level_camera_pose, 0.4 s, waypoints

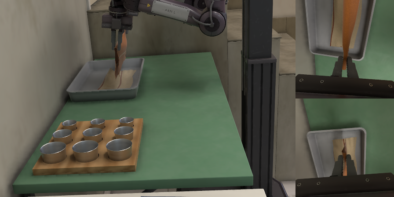R -132 359 1801, -14 99 1, 99 14 -5, 8. L -149 358 1507, -15 99 2, 99 15 -5, 10. Base. Camera 556, -3 36 93, 100 8 0
R467590700486599501599514495008 L463590627485599502599515495010 B500500500

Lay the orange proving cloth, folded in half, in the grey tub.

R466591700486599501599514494004 L461591627485599501599515494006
